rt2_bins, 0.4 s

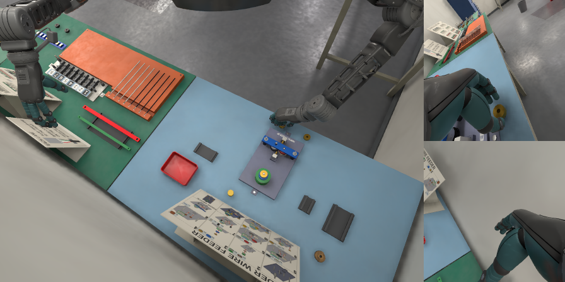R 405 -467 411, 0 0 -100, 100 0 0, 96, tips 15 -12 123, 21 106 124, 4 106 125, -13 107 122. L 251 244 31, 0 0 -100, 33 94 0, 36, tips 15 -22 124, 24 -73 125, 6 -73 125, -10 -40 66. Base. Camera 751 64 974, -40 -12 -91, -6 99 -10

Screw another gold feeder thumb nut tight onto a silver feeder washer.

0 128 128 128 128 128 128 0 128 128 128 128 128 128 128 128 128 128 128 128 128 128 120 128 128 128 158 128 128 128 128 128 128 128 128 128 128 128 128 128 128 128
